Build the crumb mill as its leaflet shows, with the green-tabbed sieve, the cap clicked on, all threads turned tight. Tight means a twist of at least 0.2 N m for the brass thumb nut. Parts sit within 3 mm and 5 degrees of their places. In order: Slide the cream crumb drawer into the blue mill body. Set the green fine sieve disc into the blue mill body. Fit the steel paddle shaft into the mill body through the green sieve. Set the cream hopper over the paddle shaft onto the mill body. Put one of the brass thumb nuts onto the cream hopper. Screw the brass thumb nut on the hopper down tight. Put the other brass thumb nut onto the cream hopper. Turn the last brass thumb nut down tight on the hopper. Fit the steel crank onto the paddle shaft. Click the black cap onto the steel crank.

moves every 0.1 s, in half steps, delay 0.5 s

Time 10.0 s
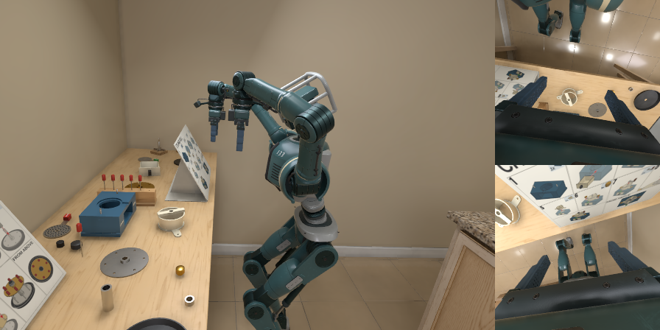C519 R468581563500600500499500600110e508540625 L496567491500600500501500400110e545532436

hold
R500496500 L500496500
R500486500e500486500 L500486500e500486500
R500474500e500472500 L500474500e500472500
R500462500e500462500 L500462500e500462500
R500454500e500458498 L500452500e500458502
R500448500e500456498 L500448500e500456502
R500450500e500456498 L500452500e500456502
R500456500e500458500 L500456500e500458500
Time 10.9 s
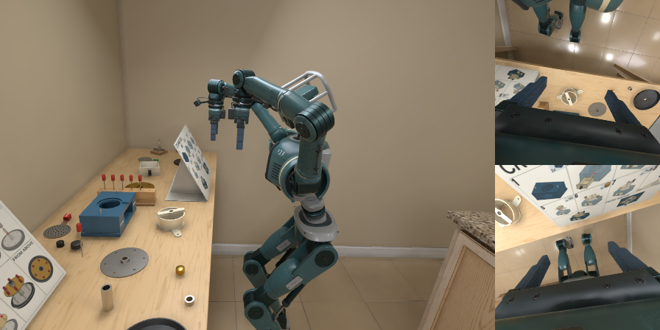C519 R468578563500600499499501600110e508537625 L496564491500600500501500400110e545529436

R500460500e500458500 L500458500e500458500
R500462500e500460502 L500462500e500458500
R500458500e500458500 L500458500e500458500
R500460500e500458500 L500460500e500460500
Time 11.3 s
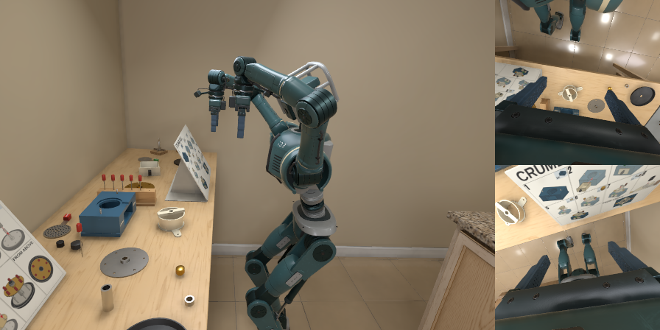C519 R468567563500600500499500600110e508528625 L496553491500600500501500400110e545520437

R500458500e500458500 L500460500e500458500
R500460500e500458500 L500460500e500458500
R500460500e500458500 L500458500e500458500
R500460500e500460500 L500460500e500458500
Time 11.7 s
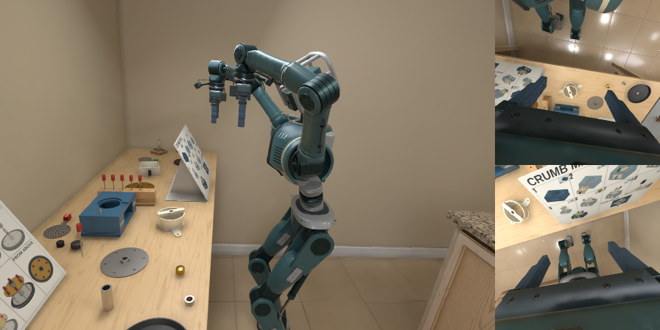C519 R468557563500600500499501600110e508519625 L496543491500600500501500400110e545511437

R500460500e500460500 L500462500e500460500
R500468500e500462502 L500468500e500462498
R500480500e499470504 L500480500e499472496
R500494500
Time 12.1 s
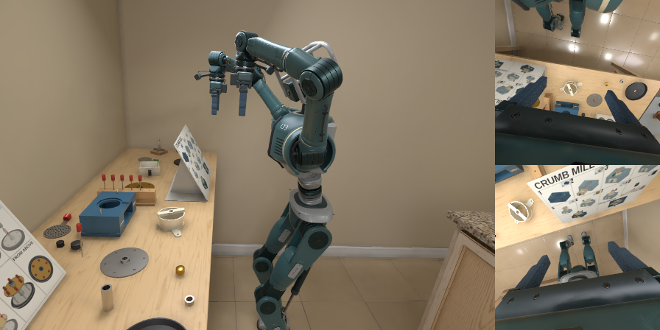C519 R468550563500600500499500600110e508510625 L496536491500600500501500400110e545502437

hold
hold
hold
hold
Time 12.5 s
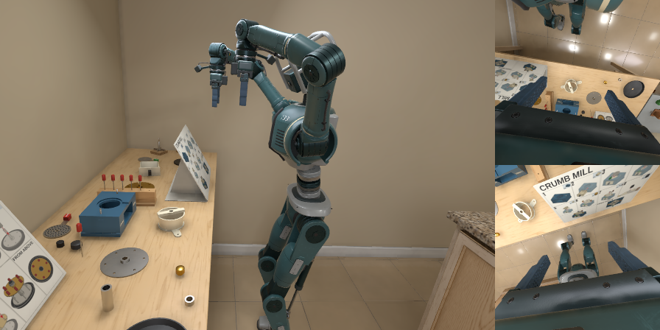C519 R468543563500600499499501600110e508502625 L496529491500600500501500400110e545494436

hold
L499500496500498500500
L495502485500496502500
L491502472499492504500e514506489
L490504459501488504500e522508484
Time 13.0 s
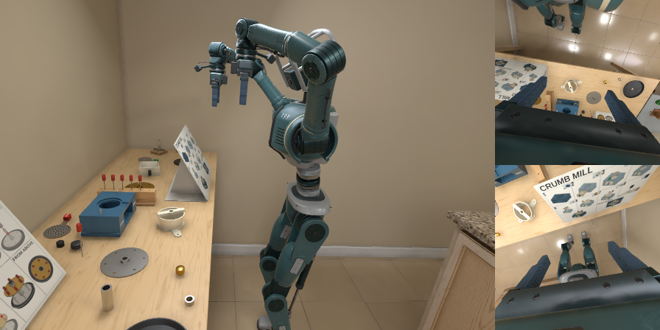C519 R468543563500600499499501600110e508502625 L496529491500600500501500400110e545494436

L488508449501484506500e525514478
L486512438501482506500e528520473
L488516428501480506500e530526469
L488522418501478506500e534530464
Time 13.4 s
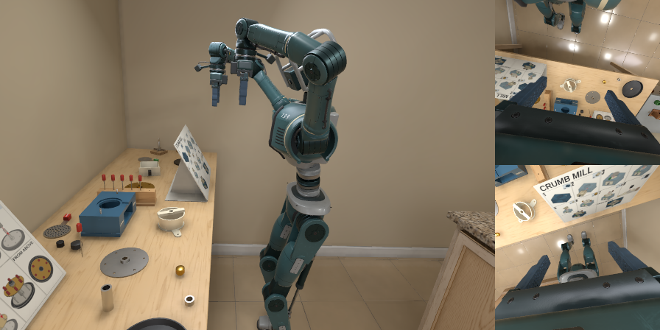C519 R468543563500600499499501600110e508502625 L495529487498600500504500400110e546495435

L489530410503476507500e536536462
L493538409503476505500e536544460
L496548405503476505500e534552460
L498558408504478503500e532558459
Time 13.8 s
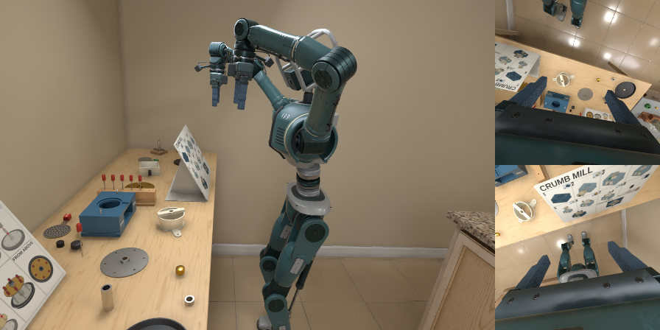C519 R468543563500600499499501600110e508502625 L492532474494600500517501401110e552499429

L500568414504480501500e526562462
L501580423505482497500e520568461
L501588435505486497500e513570466
L500596449503492494500e506574469
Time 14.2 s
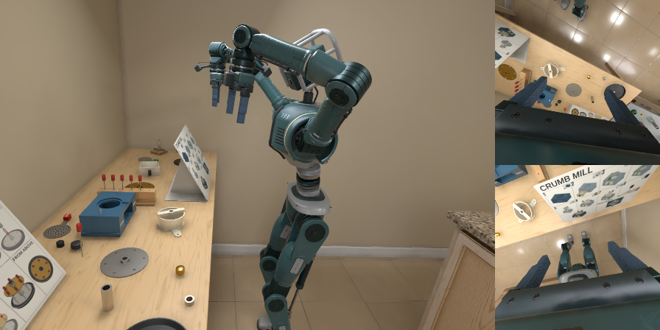C519 R468543563500600499499501600110e508502625 L490540455490599501534505406110e559509420

L497600463503496494500
L494604480504500493500e489576475
L491602496503504494500e481576480
L488600510501508494500e474572485
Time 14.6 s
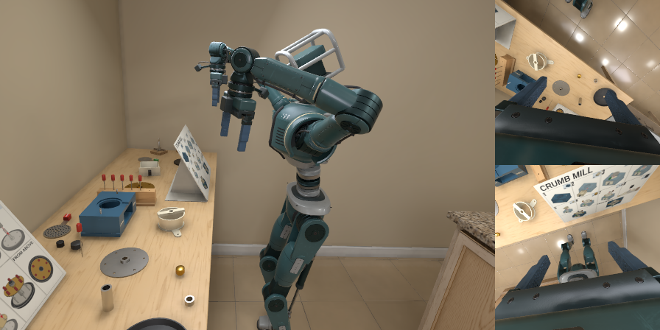C519 R468543563500600499499501600110e508501625 L490557438490599504546508412110e564523412

L484592521499512494500e468568488
L484586531499516496500e463558493
L482578537499518496500e460554498
L483568544496520497500e457552500
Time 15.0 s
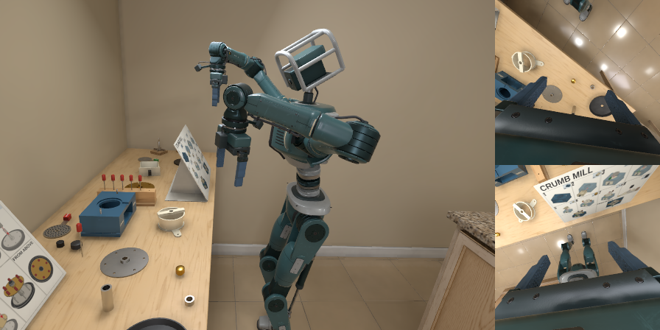C519 R468543563500600499499501600110e508502625 L489579433495600507547509412110e562540406

Re500498502 L483560546496520499500e456542504
L483552546496520501500e456532506
L486542542496520501500e462528507
L488536538496518501500e464520507
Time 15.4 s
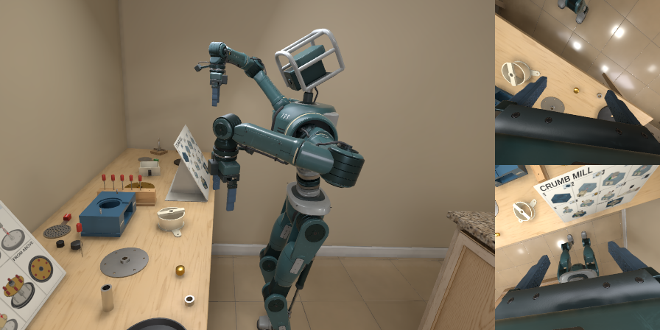C519 R468543563500600500499500600110e508502625 L486598439500600507537507407110e554553405

L491530533496516501500e468512508
L492522529496514501500e472510507
L493516523496512501500
L495512517498508502500
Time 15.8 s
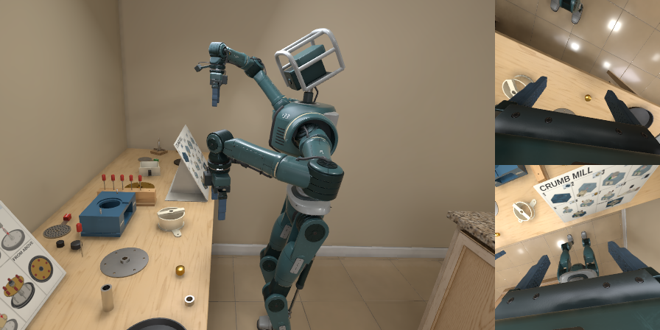C519 R468543563500600500499500600110e508502625 L482609449501600504523504403110e545562406

L498508510
L499502504500502500500
hold
hold
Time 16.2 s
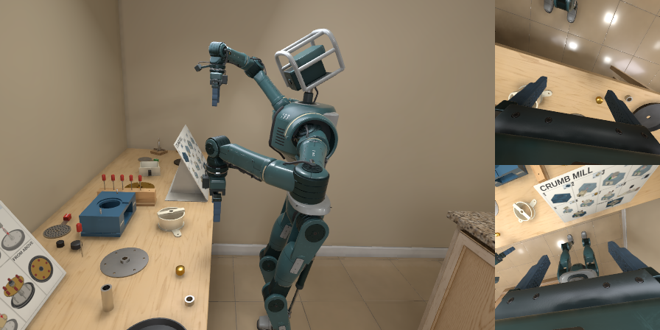C519 R468543563500600500499500600110e508502625 L480614455500600500512500401110e539564408

L500500500
hold
B505498506
B516493519
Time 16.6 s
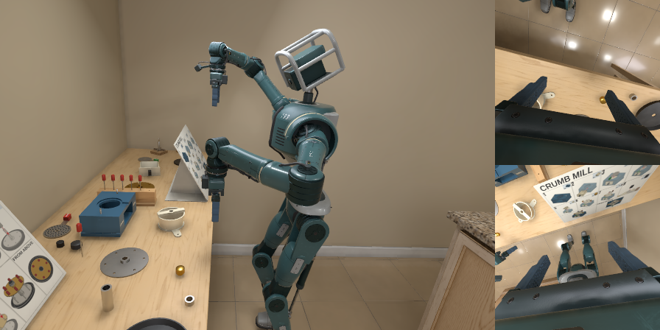C519 R468543563500600500499500600110e508502625 L480615456500600500510500401110e537565408

B529488535
B541484548
B550481559
B556479566
B558478568
B558479568
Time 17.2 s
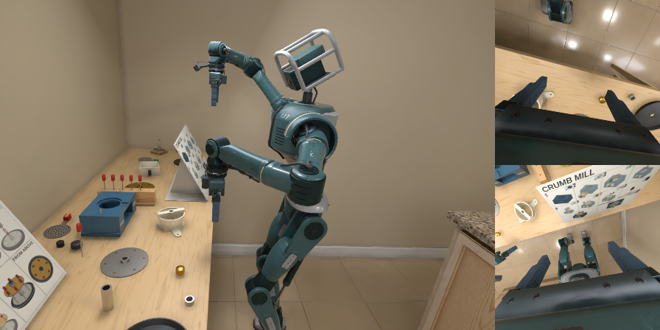C519 R462542560500600500494500600110e497502625 L479615454500600500515500401110e538565409

B552481562
B545483554
B535486542
B523491528
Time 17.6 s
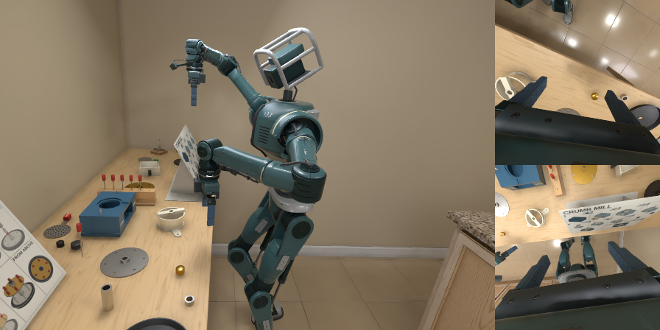C519 R439543549500600500478500598110e459502617 L474615447500600500531500405110e540565413

B510496513
hold
hold
hold
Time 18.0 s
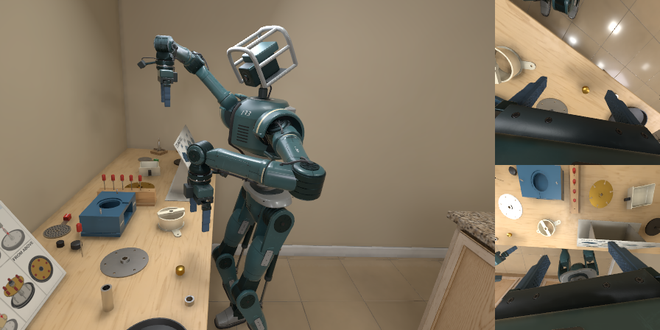C519 R417543533501600500461500592110e428502605 L469615439500600500547500412110e541565417

hold
hold
hold
hold
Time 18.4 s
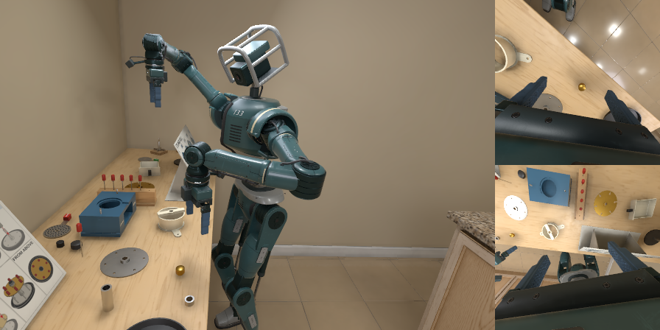C519 R414543529500600500458500591110e424502602 L469615437500600500551500414110e541565417

hold
E499500
E484501
E455504
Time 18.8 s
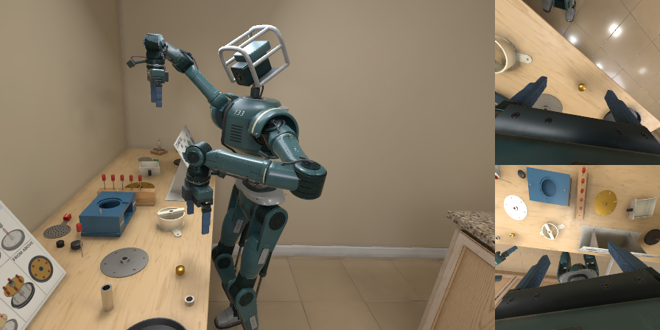C519 R414543529500600500458500591110e424502603 L469615437500600500551500414110e541565417

E422507
E398508
E394509
E410507
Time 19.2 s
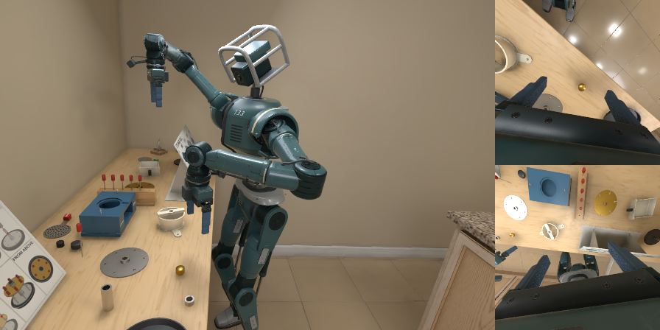C519 R414543529500600500458500591110e424502603 L469615437500600500551500414110e541565417

E442505
hold
hold
hold
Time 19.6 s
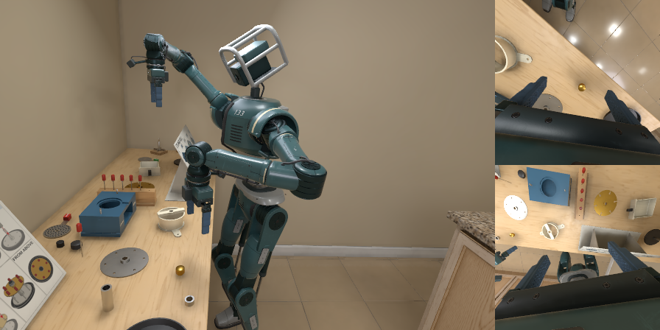C519 R414543529500600500458500591110e424502603 L469615437500600500551500414110e541565417

hold
hold
hold
R491518516500512502460 L485500519500500500460
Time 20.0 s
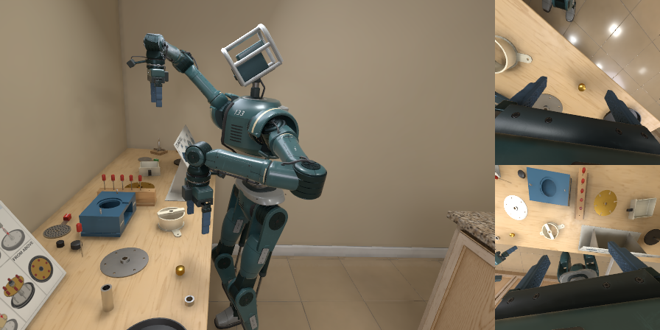C519 R414543529500600500458500591110e424502603 L469615437500600500551500414110e541565417

R483540533500524506460 L467500541500500500460
R472558553500536510460 L450500562500500500460
R466570565500544512500 L439498576498500500460
R466576569500548512500e504518566 L435498582498500500460
R466578571500550512500e506518560 L433500584500502500460
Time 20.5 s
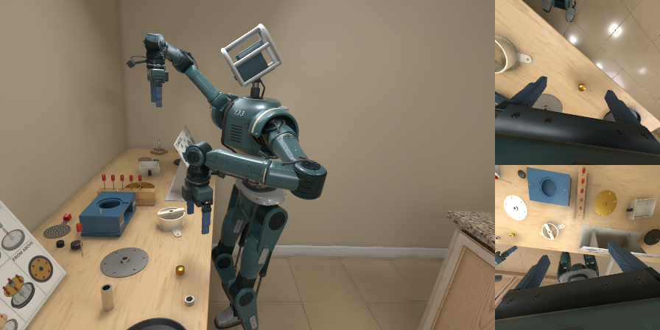C519 R413544530500600500461500592110e424502604 L468615439500600500551500414109e540566417

R466578571500550514460e504522556 L431500584500502500461e391514526
R463578571500550514460e500530552 L431500586500500500500e393494530
R463578573502550512460e490546552 L431500586e397480532
R465580573502550512462e482562549 L435502584500500500500e405486541
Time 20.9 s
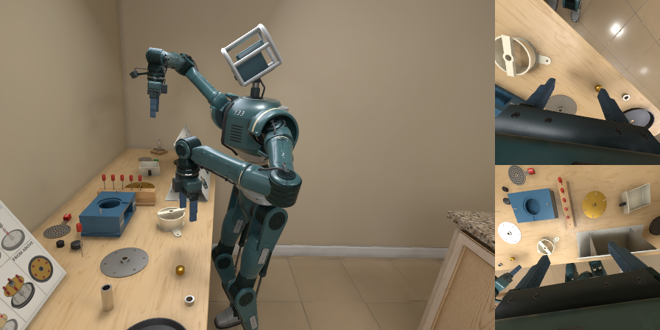C519 R407559543492600501491498600103e423506617 L456615454500600500551500414073e520574418

R465580573506550512500e482564543 L441518572
R467578575508550510500e485566537 L452538558
R467578575510550508500e487568534 L473548533
R469578575510552508500e491562530 L490544514
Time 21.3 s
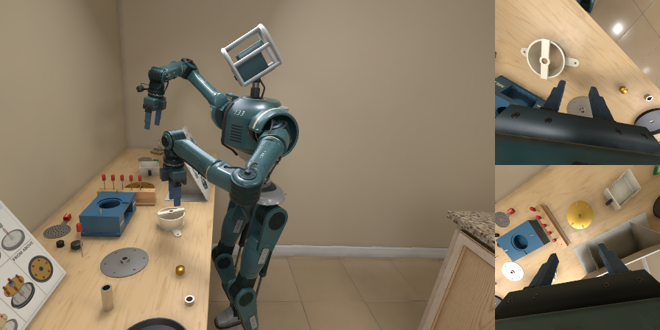C519 R399576558484598506528499596067e423513629 L441615473500600500550500414037e497574425

R469578575510552510500e495558528 L498526502
R469578575510550510500e497556524
R469578575510550508500e497554518
R469580571510548508500e498550514 L500500500
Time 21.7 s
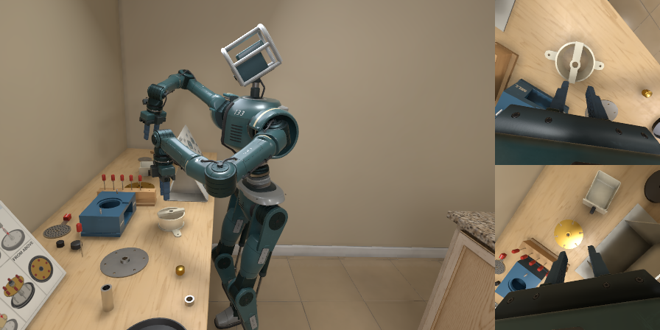C519 R392593574481597517561498579038e420527637 L431622485501600500550500414034e484576433

R476582557508538508500e496544506
R485582541506528506500e494542502
R491570524504516502500e490536494
R496550508
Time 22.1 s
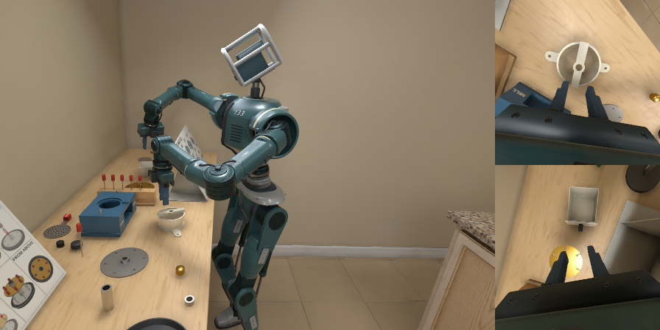C519 R386610591484594531586498550038e419540642 L431625485500600500550500414034e484578434

R498526500500500502500
hold
hold
hold
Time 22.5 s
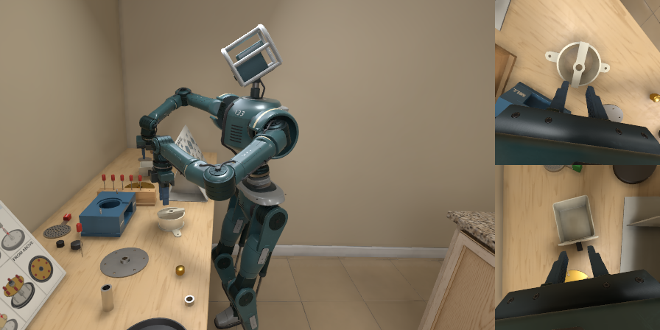C519 R382628600489591539596499529038e418548642 L431625485500600500550500414034e485578434

R500520504
R498540508500498500500
R498548510 L500500500
R498544506
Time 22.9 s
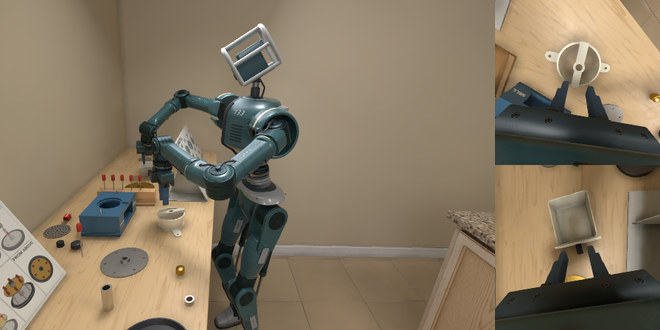C519 R382630600488591539596500529038e417550642 L431625485500600500550500414034e485578434

R500542502e496524498
R500542500e498526494
R500538500
R500532500
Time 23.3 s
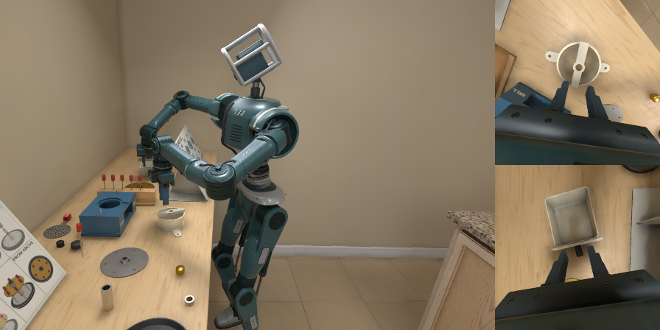C519 R381638602488591539595500530038e416552641 L431625485500600500550500414034e485578434

R500520500
hold
hold
R500498500498498500462
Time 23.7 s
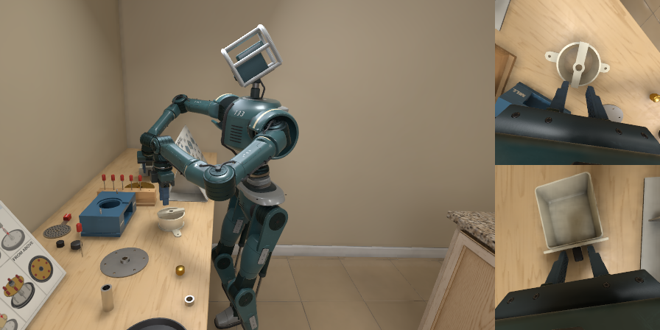C519 R381646602488591539595500530038e415557639 L431625485500600500550500414034e484578434

hold
R500500500500500500500
hold
hold
hold
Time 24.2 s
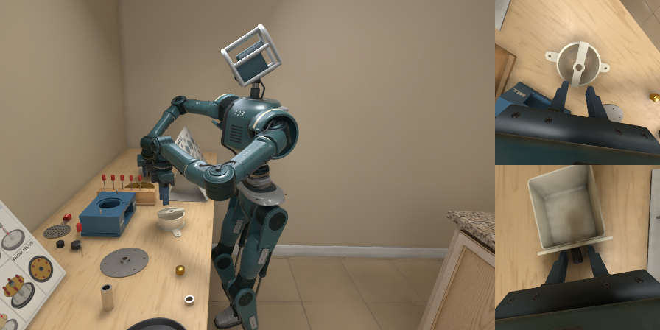C519 R382648602488591539595500530038e415558639 L431625485500600500550500414034e484578434

R500496500
R500480500
R500460500
R500452500
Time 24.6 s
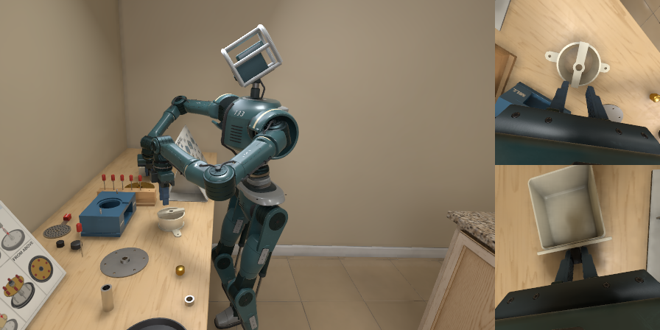C519 R381648602487591539595500531016e415558639 L431625485500600500550500414034e484578434

R500456500
R500474500
hold
hold
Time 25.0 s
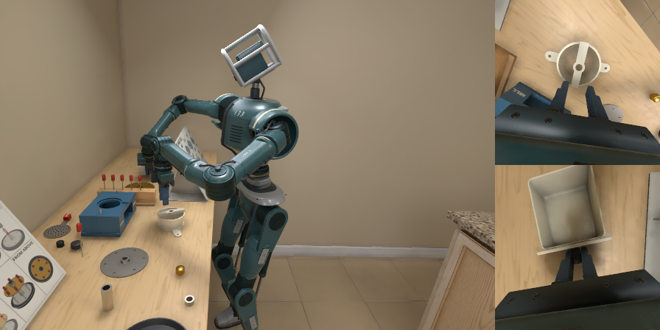C519 R381644602487592538595500531015e416556640 L431625485500600500550500414034e484578434

R500500500
L500502500
L500518502500498500500
L500536504
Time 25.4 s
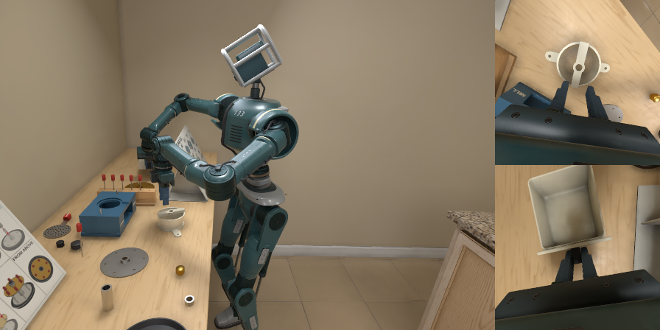C519 R381638602488592538595500531015e417554642 L431625485500600500550500414034e484578434

L500542504500498500500
L500540502
L500538500
L500536500
L500532500
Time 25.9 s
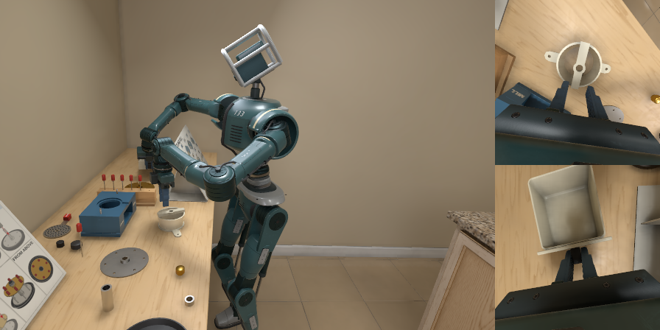C519 R381638602488592538595500531015e417554642 L431629486500600500551500414034e485580434

L500528500
L500518500
hold
hold
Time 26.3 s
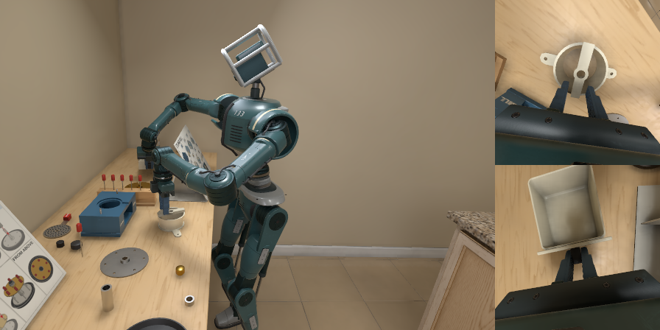C519 R381638602488592538595500531015e417554642 L431637486500600500551500414034e486583435

L500500500500498502467
hold
L500500500500500500500
hold
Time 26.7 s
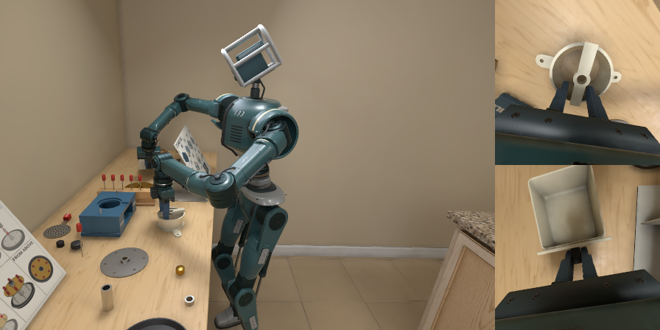C519 R381638602488592538595500531015e417554642 L431641486500600500551500414034e486585435

hold
hold
L502496500
L502478500
L500458498
